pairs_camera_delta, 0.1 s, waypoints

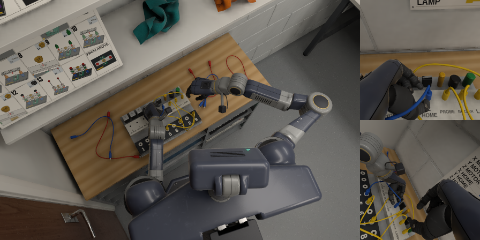R 59 -100 1284, -24 26 93, -94 -28 -16, 12, tips 15 28 124, 15 66 125, 6 44 75, -10 40 66, -22 39 59. L -97 -58 1466, 38 -14 91, 73 65 -20, 12, tips 15 -28 124, 15 -66 126, 6 -43 74, -10 -40 65, -21 -39 59. Base. Camera 1444, 1 -32 -95

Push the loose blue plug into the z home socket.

R: position x=+1 y=+0 z=-1 rotation rx=-0.2 ry=+0.0 rz=+0.0 grip=+1 thumb thumb_x=+0 thumb_y=-1 thumb_z=+0 index index_x=+0 index_y=+1 index_z=+0 middle middle_x=-1 middle_y=+0 middle_z=+1 ring ring_x=+0 ring_y=+0 ring_z=+0 little little_x=+0 little_y=+0 little_z=+0 | L: position x=-20 y=+7 z=-48 rotation rx=+0.2 ry=+0.1 rz=+0.0 grip=+1 thumb thumb_x=+0 thumb_y=+0 thumb_z=+0 index index_x=+0 index_y=+0 index_z=-1 middle middle_x=+1 middle_y=+0 middle_z=+0 ring ring_x=+0 ring_y=+0 ring_z=+0 little little_x=+0 little_y=+0 little_z=+1 | base forward=+0 left=+0 turn_left=+0.0
